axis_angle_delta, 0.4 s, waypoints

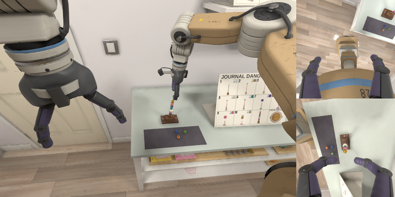R 480 -340 205, 1 1 -100, 89 -46 1, 39, tips 0 -28 130, 0 28 131. L 284 23 384, 0 0 -100, 0 -100 0, 126, tips 0 75 146, 0 -74 147. Base. Camera 96 -35 608, 68 -29 -67, -40 -92 0

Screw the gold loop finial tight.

right position: 0.0 -0.1 3.9; rotation: 0.05 0.92 -0.40 0.1; thumb: 0.0 0.0 0.0; index: 0.0 0.1 0.0
left position: 0.0 0.0 0.0; rotation: -0.30 -0.95 0.03 0.1
